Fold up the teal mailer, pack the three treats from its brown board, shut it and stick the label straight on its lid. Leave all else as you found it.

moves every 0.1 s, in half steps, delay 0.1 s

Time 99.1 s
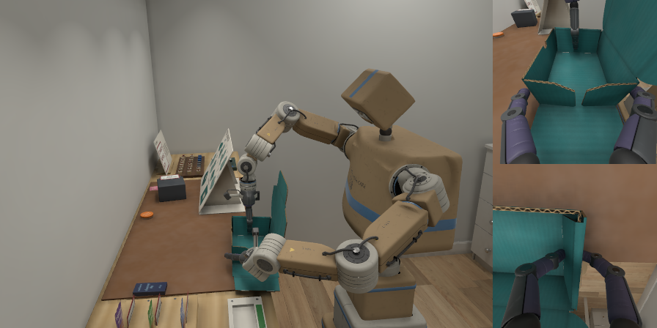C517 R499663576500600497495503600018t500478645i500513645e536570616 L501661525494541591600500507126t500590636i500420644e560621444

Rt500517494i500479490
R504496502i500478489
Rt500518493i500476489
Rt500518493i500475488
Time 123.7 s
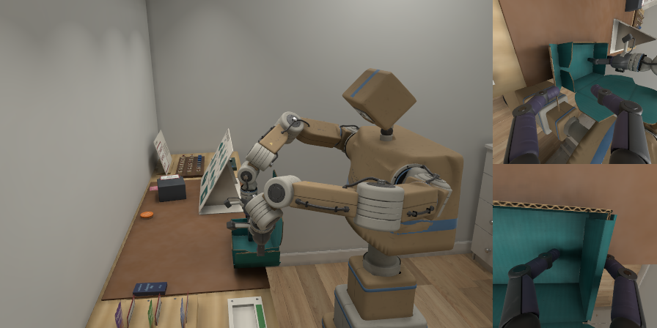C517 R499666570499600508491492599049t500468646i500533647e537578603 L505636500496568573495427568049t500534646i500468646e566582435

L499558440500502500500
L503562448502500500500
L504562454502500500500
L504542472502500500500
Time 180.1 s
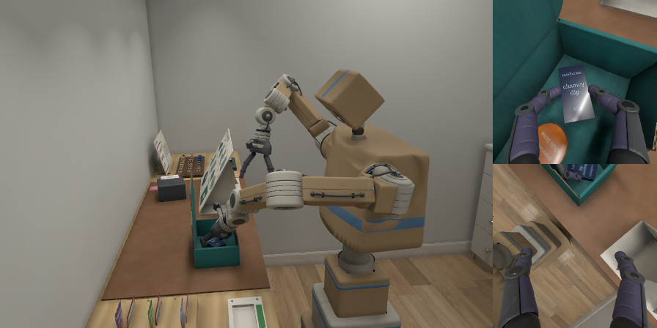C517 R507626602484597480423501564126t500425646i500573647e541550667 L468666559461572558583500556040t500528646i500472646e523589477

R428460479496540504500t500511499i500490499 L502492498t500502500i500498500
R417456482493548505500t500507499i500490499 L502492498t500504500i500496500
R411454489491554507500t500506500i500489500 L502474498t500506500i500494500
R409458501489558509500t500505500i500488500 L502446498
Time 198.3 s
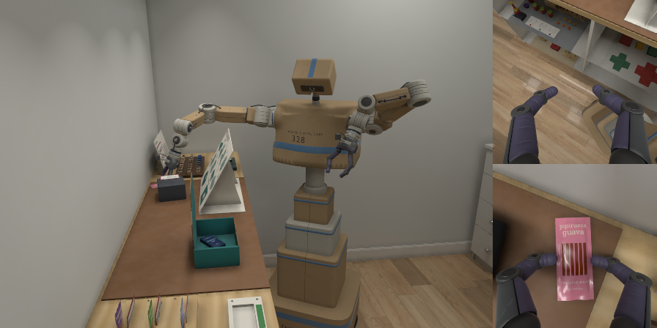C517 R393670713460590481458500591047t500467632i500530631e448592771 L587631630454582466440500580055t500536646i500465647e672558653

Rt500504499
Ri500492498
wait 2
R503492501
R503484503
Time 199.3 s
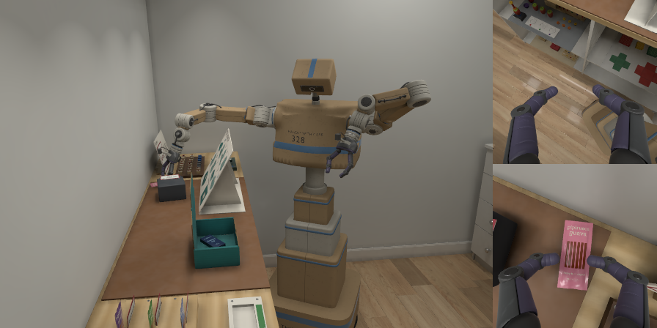C517 R395659716456587477453500588036t500471631i500523629e449593780 L587631630454582466440500580055t500536646i500465647e672558653

R529416496493476514500t500506499i500497502
R522444491493482509500t500505500i500497502
R510478493t500504501i500497502
Rt500503500i500496500
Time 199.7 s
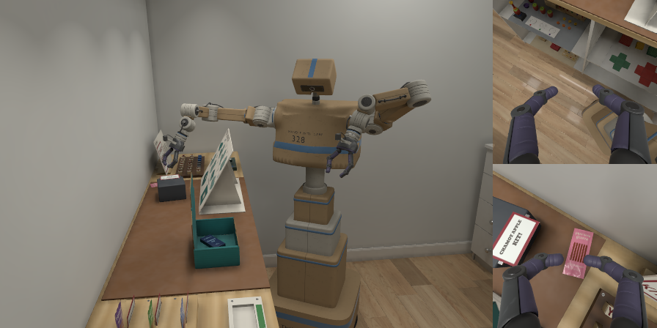C517 R398648715454583468443500582026t500477630i500519631e451595786 L587631630454582466440500580055t500536646i500465647e672558653

Rt500504500i500495500
Rt500504500i500495500
Rt500504500i500495500
Rt500504500i500495500
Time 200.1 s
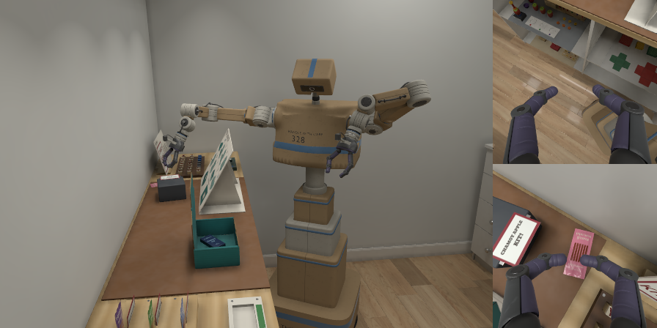C517 R398648715454583468443500582017t500481630i500514631e450595786 L587631630454582466440500580055t500536646i500465647e672558653

Rt500504500i500495500
Rt500504500i500495500
Rt500504500i500495500
Rt500504500i500495500
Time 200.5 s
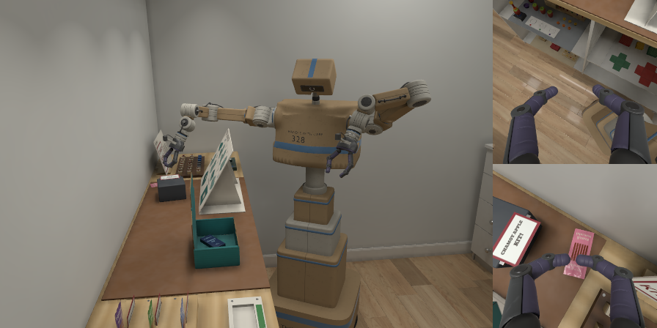C517 R398648715454583468443500582006t500486630i500508631e450595786 L587631630454582466440500580055t500536646i500465647e672558653

Rt500505500
R501500502501502497500t500492500i500513500
R496508502505508491500t500479500i500526500
R492516501509512485500t500476505i500529506
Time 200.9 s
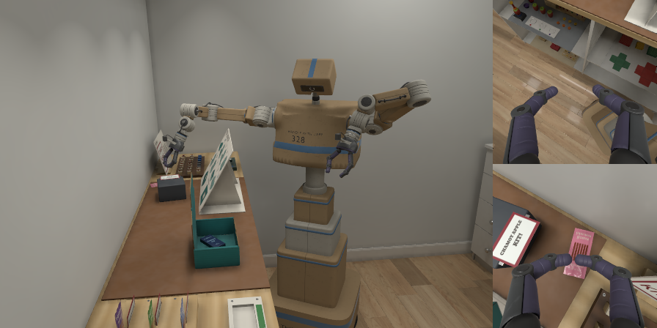C517 R398649715456585470445501584020t500480631i500517631e450594784 L587631630454582466440500580055t500536646i500465647e672558653

R492518501510514483500
R492520501512514482500t500492504
R492520501511514480500
R490518502510514483500t500499500i500501500
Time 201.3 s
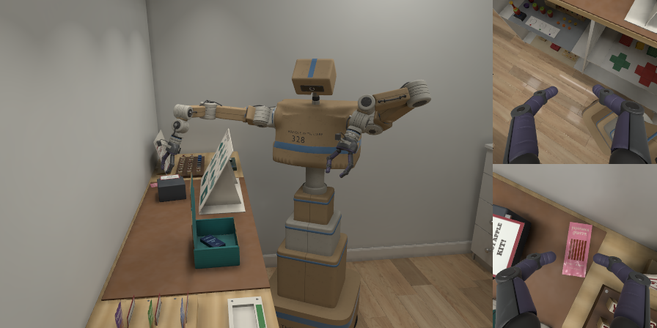C517 R396654715464591480453501588056t500463636i500536637e449590775 L587631630454582466440500580055t500536646i500465647e672558653

R491518504510514483500t500501499
R494514502509512485500t500500499
R498506501t500499500
R503500501502502499500t500499501
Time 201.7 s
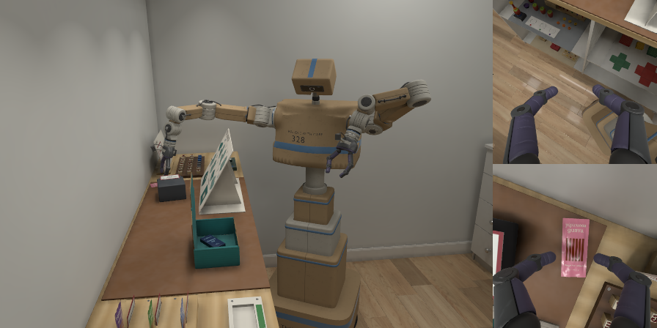C517 R394658716474596489461500592056t500463635i500536637e448586762 L587631629454582466440500580055t500536646i500465647e672557653

R503496503
hold
R503502501499500498500t500502498i500499500
R499520498502500495500t500504499i500495499
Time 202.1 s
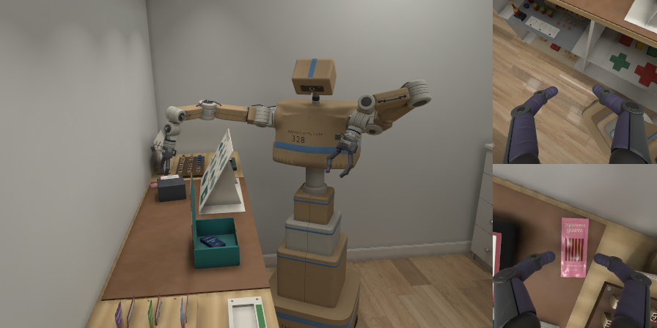C517 R394659716474596490462500592057t500463636i500536637e448586761 L587631630454582466440500580055t500536646i500465647e672557653

R496532500504500494500t500502499i500499500
R496534500502500495500t500502500i500497499
R501528502t500504499i500494498
R503522501499500498500
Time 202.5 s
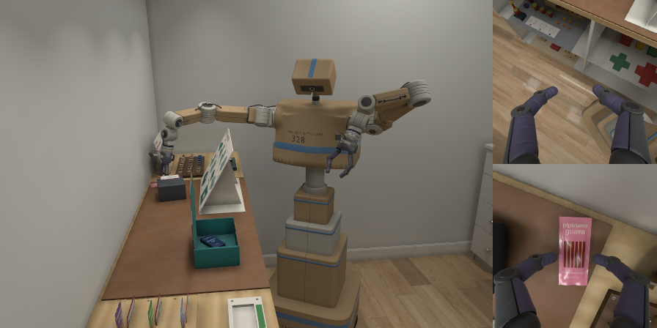C517 R392667715479597491462500592048t500467635i500532635e449589755 L587631629454582466440500580055t500536646i500465647e672557653

R503516503t500498499i500503498
R503510501i500505499
R503506501i500505500
hold
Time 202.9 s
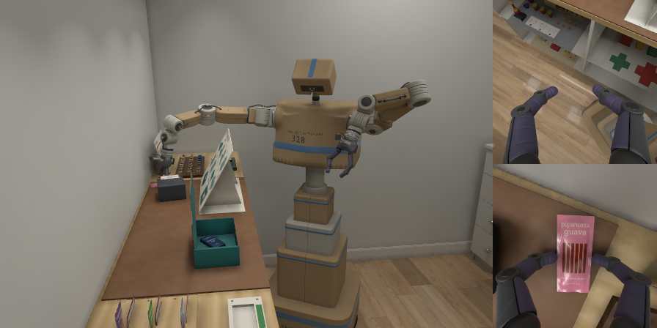C517 R392670715480597491462500592052t500465634i500534634e449591754 L587631630454582466440500580055t500536646i500465647e672557653

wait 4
R503498503
R503500503
R505502502
R505504502
R503502503
hold
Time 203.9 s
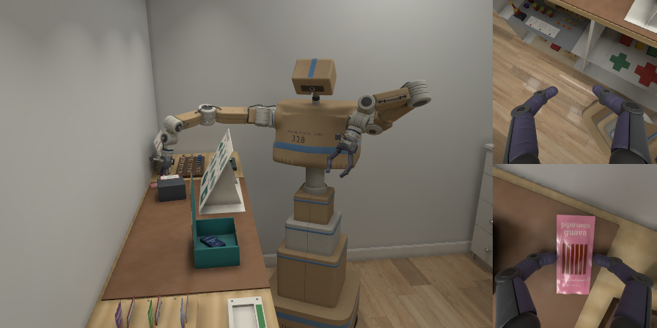C517 R392670715479597491462500592053t500465633i500535633e449591754 L587631630454582466440500580055t500536646i500465647e672557653

hold
Rt500505497i500495497
hold
Rt500503499i500495498
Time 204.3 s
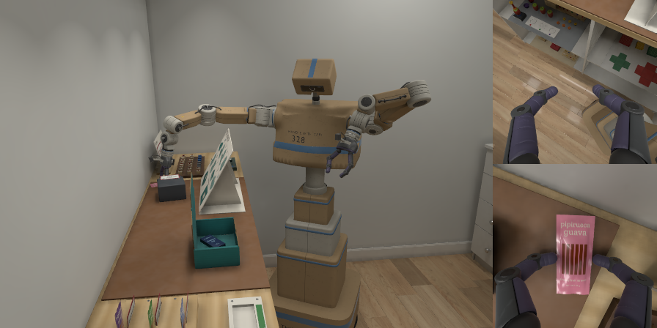C517 R392671715479597491462500592047t500468631i500532631e449592754 L587631630454582466440500580055t500536646i500465647e672557653

Rt500499501i500499500
R504500500t500501501i500496500
Rt500502500i500495499
Rt500503499i500494498
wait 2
Ri500495499
hold
R503500503
hold
R503496501
hold
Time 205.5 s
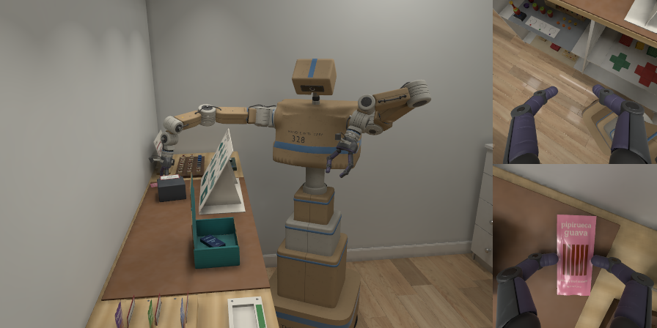C517 R392671715479597491462500592046t500468631i500531630e449592754 L587631630454582466440500580055t500536646i500465647e672557653

R504498500
R505498502
hold
R503496503
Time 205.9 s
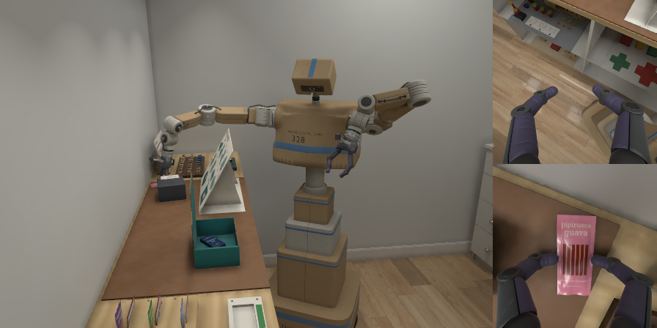C517 R392671715479597491462500592046t500468631i500531630e449592754 L587631630454582466440500580055t500536646i500465647e672557653

hold
hold
R504496500t500503498i500495499
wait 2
R503492501
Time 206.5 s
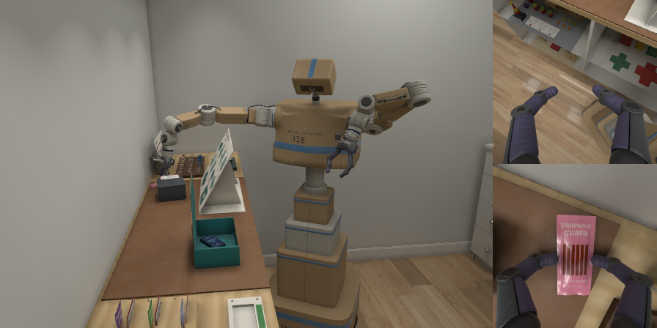C517 R392671715480597491462500592046t500468630i500531631e449591754 L587631630454582466440500580055t500536646i500465647e672557653

R503490503
R503488503
R503484501
R504482500
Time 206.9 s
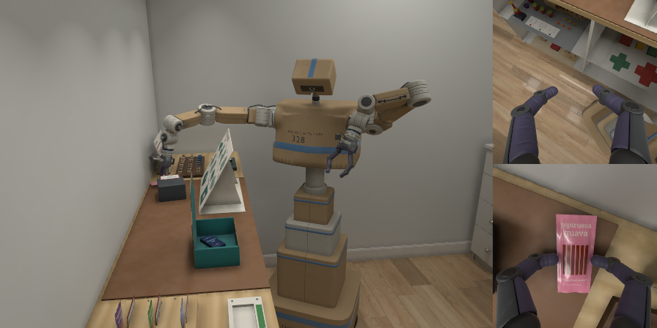C517 R392669715479597491462500592045t500469630i500530631e449591754 L587631630454582466440500580055t500536646i500465647e672557653

R505482502t500505499i500493498
R503480503
R503480501
hold
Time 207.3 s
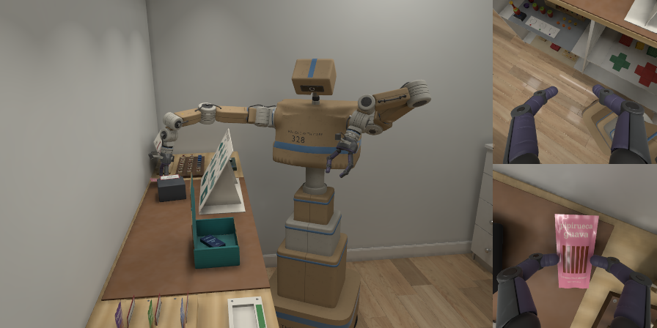C517 R392666715479597491462500592044t500469630i500530631e449589754 L587631630454582466440500580055t500536646i500465647e672557653

hold
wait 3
R505496502
hold
hold
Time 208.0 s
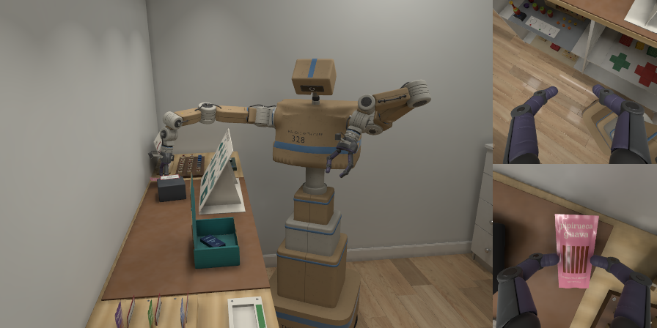C517 R392665715479597491462500592044t500469630i500530631e449589754 L587631630454582466440500580055t500536646i500465647e672557653

R503496503
hold
R505492502
R508478503500498504500
R511460506497496508500
R516450506495494509500
